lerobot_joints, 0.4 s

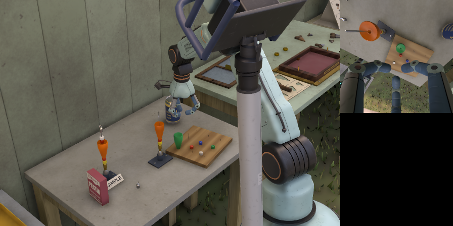R joints 11 29 90 2 54 70, 520 -104 194, 0 0 -100, 14 -99 0, 25, tips 0 -21 133, 17 10 132, -18 9 132. Torso joints 287. Base. Camera -591 917 1119, 65 -56 -52, -66 -75 -2
{"j1.pos": 11.2, "j2.pos": 28.6, "j3.pos": 90.3, "j4.pos": 1.6, "j5.pos": 54.1, "j6.pos": 69.9, "grip.pos": 17, "thumb_x.pos": 0.0, "thumb_y.pos": -20.9, "thumb_z.pos": 132.9, "index_x.pos": 17.4, "index_y.pos": 10.0, "index_z.pos": 132.4, "middle_x.pos": -17.6, "middle_y.pos": 9.4, "middle_z.pos": 132.4, "t1.pos": 287.4, "forward.pos": 0.0, "left.pos": 0.0, "turn_left.pos": 0.0}

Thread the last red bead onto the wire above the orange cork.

{"j1.pos": 11.6, "j2.pos": 29.8, "j3.pos": 91.1, "j4.pos": 1.6, "j5.pos": 52.0, "j6.pos": 69.4, "grip.pos": 18, "thumb_x.pos": 0.0, "thumb_y.pos": -21.2, "thumb_z.pos": 133.0, "index_x.pos": 18.2, "index_y.pos": 10.6, "index_z.pos": 132.8, "middle_x.pos": -18.8, "middle_y.pos": 9.7, "middle_z.pos": 132.8, "t1.pos": 287.5, "forward.pos": 0.1, "left.pos": 0.0, "turn_left.pos": 0.0}
